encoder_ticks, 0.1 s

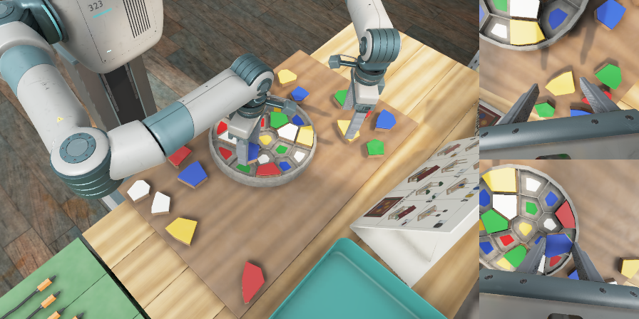R joints 91 14 -87 98 -89 93 65, 566 21 102, 0 0 -100, 34 -94 0, 57. L joints 90 42 -89 85 90 -91 82, 682 300 79, -1 -1 -100, -63 77 0, 91. Torso joints 673. Base. Camera 917 -364 879, -38 38 -84, 71 70 0
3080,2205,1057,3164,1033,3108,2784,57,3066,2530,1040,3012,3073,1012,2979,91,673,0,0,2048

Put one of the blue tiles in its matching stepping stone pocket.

3078,2175,1055,3183,1033,3105,3111,47,3060,2525,1039,2986,3064,1018,2997,91,673,0,0,2048
